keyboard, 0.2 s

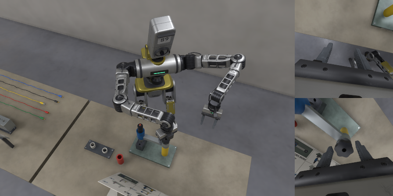R 84 1159 595, 0 100 -1, 86 0 50, 63. L 349 1195 715, -13 94 -32, -92 0 39, 62. Base. Camera 1367, -2 79 61, 100 2 0

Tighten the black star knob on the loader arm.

R> q3
